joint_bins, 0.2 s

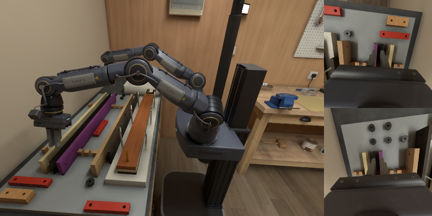R joints -7 60 -31 41 -7 74 83, 669 -335 169, 5 -24 -97, -100 0 -5, 13. L joints -6 60 -29 40 -8 74 84, 669 334 170, 5 25 -97, 100 -1 5, 13. Torso joints 587. Base. Camera 255 778 590, 2 -88 -47, -100 -4 4

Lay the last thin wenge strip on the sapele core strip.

139 153 130 90 130 141 129 30 138 153 129 91 130 140 130 30 128 128 128 128
